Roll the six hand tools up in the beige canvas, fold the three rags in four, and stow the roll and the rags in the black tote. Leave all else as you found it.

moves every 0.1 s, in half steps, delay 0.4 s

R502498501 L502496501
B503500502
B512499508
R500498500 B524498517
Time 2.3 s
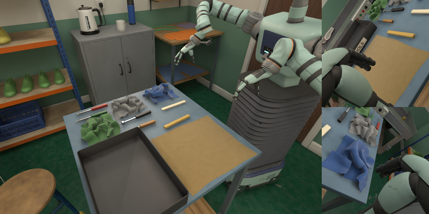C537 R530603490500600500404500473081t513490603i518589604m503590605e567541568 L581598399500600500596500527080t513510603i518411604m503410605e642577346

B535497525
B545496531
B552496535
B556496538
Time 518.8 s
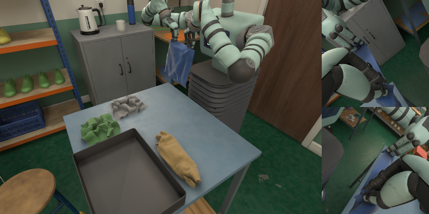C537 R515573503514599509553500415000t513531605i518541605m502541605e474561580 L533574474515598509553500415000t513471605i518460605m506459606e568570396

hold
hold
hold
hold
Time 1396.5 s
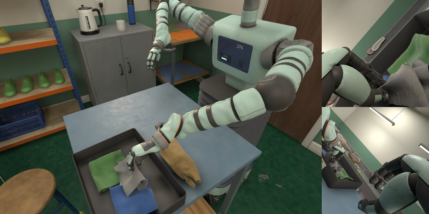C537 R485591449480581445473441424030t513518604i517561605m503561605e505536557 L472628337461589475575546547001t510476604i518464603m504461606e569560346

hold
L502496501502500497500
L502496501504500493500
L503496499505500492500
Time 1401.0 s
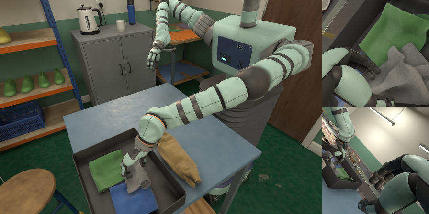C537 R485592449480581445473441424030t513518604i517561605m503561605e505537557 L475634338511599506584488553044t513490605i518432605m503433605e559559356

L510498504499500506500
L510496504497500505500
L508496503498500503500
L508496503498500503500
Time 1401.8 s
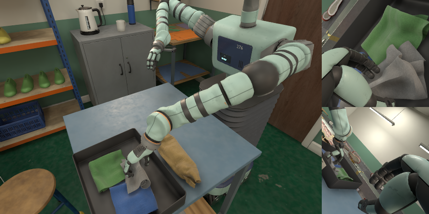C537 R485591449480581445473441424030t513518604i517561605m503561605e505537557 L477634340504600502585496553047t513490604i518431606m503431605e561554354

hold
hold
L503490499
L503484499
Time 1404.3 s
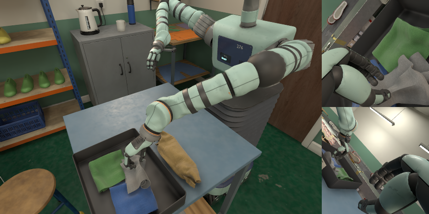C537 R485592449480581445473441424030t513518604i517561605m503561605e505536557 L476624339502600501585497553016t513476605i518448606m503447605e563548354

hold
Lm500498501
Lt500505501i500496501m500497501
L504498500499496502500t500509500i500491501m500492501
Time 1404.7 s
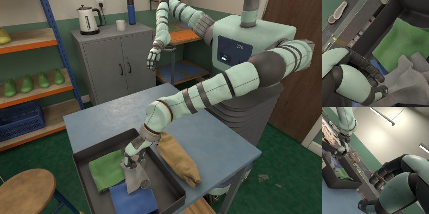C537 R485591449480581445473441424030t513518604i517561605m503561605e505536557 L476624339502600501585497553004t513468603i517453604m503450604e563548354

L503498502499492502500t500514500i500487500m500487500
L501498503499490502500t500513500i500487500m500488500
L501498503498488503500
L502500504498488503500m500496500
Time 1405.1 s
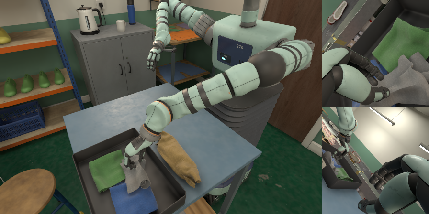C537 R485591449480581445473441424030t513518604i517561605m503561605e505536557 L476624339502600501584498554015t513474605i518447605m503446605e563548354

L502500504496488502500i500499500
L502498504496486502500
L502498504498486503500
L501500506499488502500
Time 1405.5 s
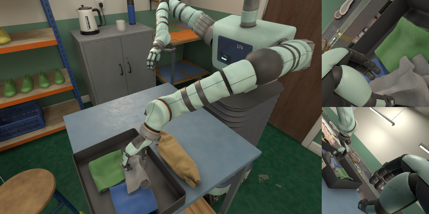C537 R485591449480581445473441424030t513518604i517561605m503561605e505536557 L476625340500600500579500561043t513488605i518432606m503433606e561547356

L502500504499488502500
L502498504498486503500e491510506
L502498504498486503500
L502500504499490502500
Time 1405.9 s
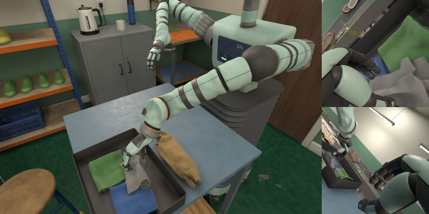C537 R485591449480581445473441424030t513518604i517561605m503561605e505536557 L475625340498600498573503568044t513489605i518432606m503432606e560546357

L503498502497492501500
L502498501
hold
hold
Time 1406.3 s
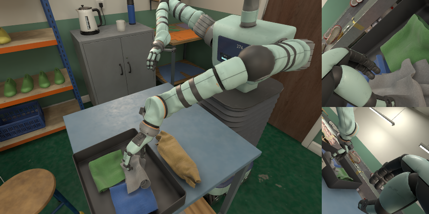C537 R485591449480581445473441424030t513518604i517561605m503561605e505536557 L475625341497600496566505575044t513489605i518432606m503432606e558546359

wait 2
L504504500
L504510500
L503514499
L503514499
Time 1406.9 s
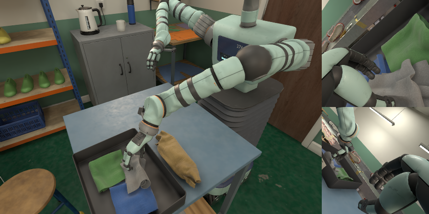C537 R485592449480581445473441424030t513518604i517561605m503561605e505536557 L475626341497600495564506577044t513489605i518432606m503432606e557547360

L503514499
L504514500
L504514500
L503514499
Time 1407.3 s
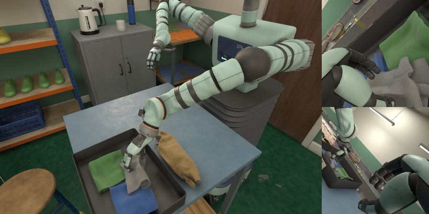C537 R485591449480581445473441424030t513518604i517561605m503561605e505536557 L475628341497600495564505577044t513489605i518432606m503432606e557548360

L503514499
L504512500
L504508500
L503506499
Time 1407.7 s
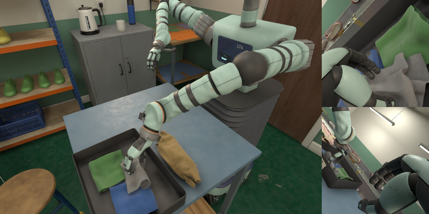C537 R485591449480581445473441424030t513518604i517561605m503561605e505536557 L475632341497600495564505576044t513489605i518432606m503432606e556552361

L503506499
L504506500
L504506500
L503506499
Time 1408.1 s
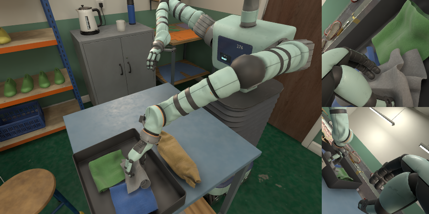C537 R485592449480581445473441424030t513518604i517561605m503561605e505536557 L475635341497600495564506577044t513489605i518432606m503432606e556553361

L503504499
hold
Lt500500499
hold
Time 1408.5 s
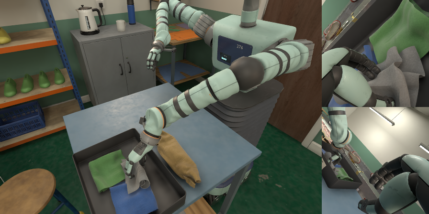C537 R485591449480581445473441424030t513518604i517561605m503561605e505536557 L475637341497600495564506576044t513489605i518432606m503432605e555555361

Lt500501499
Lm501500500
Lt500506500i500495499m501495499
L501502498503502499500t500513500i500488499m501488499
L499502497503504499500t500520499i499480498m500480499
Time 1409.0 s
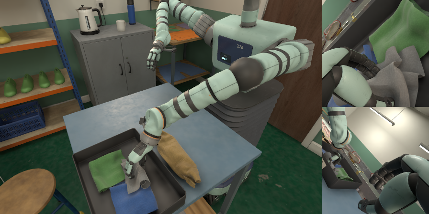C537 R485591449480581445473441424030t513518604i517561605m503561605e505536557 L475637341497600495564506577044t513489604i518432606m503432605e555555361

L499500497501506498500t501522497i499478497m500477499
L499500497500506500500t501518495i500484496m500481498
L499500497t501512495i500497499m500488498
L499498497500504500500t501505497i500505502m500495499
L501496498500506500500t500498501i500506503m499500500
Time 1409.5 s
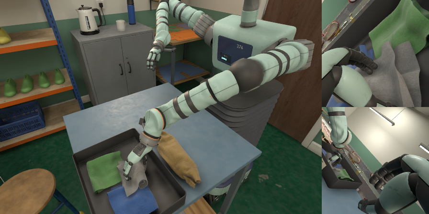C537 R485591449480581445473441424030t513518604i517561605m503561605e505536557 L474638341497600496566505575074t512503604i517416604m504417605e555556361

L501496498t499492504m499504501
L499496497502504501500t499492504i501504501m500508502
L498498499502506501500t500494503i501503501m500508502
L499498497500506500500
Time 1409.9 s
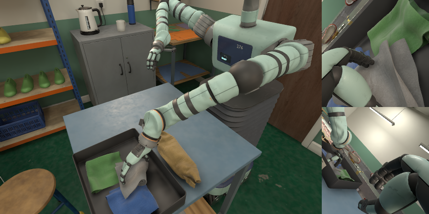C537 R485592449480581445473441424030t513518604i517561605m503561605e505536557 L473638341497600496568504573080t513517599i517410603m504403603e555557361

Lm500504501
L501498498500504500500t500498501
L498498499m500503500
Lt500498501m500502500
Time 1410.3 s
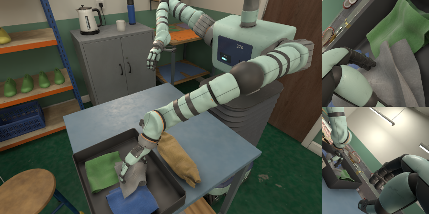C537 R485591449480581445473441424030t513518604i517561605m503561605e505536557 L472638340497600497572504570080t513510603i518414605m503411605e556558360

hold
L504498500
Li500499500
hold
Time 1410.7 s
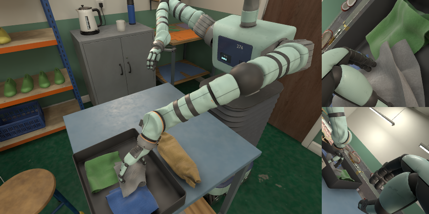C537 R485591449480581445473441424030t513518604i517561605m503561605e505536557 L472638340497600497573504568080t513509604i518414605m503413605e556559360

hold
L503490499500502500500
L503482499
L504478500m500499500
L504476500t500501500m500499500
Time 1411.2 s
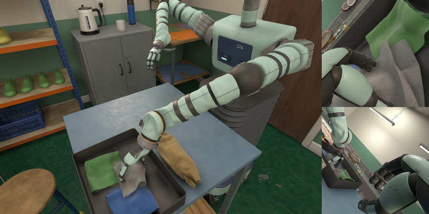C537 R485591449480581445473441424030t513518604i517561605m503561605e505536557 L472638340497600497573504568080t513508604i518413605m503413605e556558360

L504474500500502500500
L506474499
L505476496500502500500
L507478493
